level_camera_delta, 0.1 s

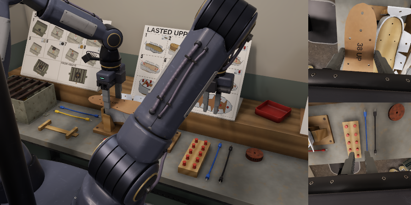R 182 487 842, 0 100 0, 92 0 -40, 22. L -137 511 934, -1 100 0, 40 0 92, 65. Base. Camera 689, 0 49 87, 100 -1 0

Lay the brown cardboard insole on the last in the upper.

R500500500 L515498495500500499490 B500500500
